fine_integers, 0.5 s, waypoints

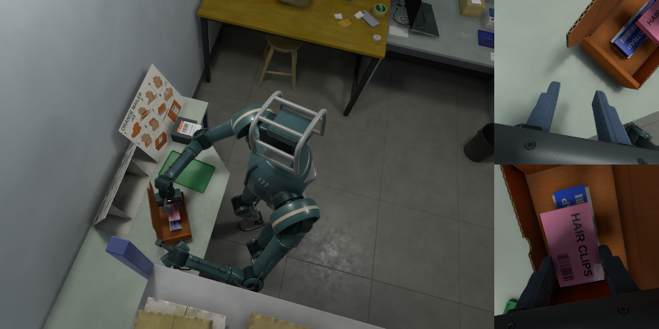R 474 -104 87, 1 20 -98, 99 -11 -1, 52. L 525 111 151, 16 -35 -92, -91 -40 -1, 40. Base. Camera 408 484 1671, -20 -39 -90, -94 35 5
47440,-10380,8672,-22254,-19920,-2150,5197,52458,11086,15150,24181,-15774,4989,3999,0,0,0

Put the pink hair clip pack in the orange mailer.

47978,-9224,4200,-22238,-19900,-2250,4855,52451,11060,15156,24177,-15774,4992,3999,2,-5,1
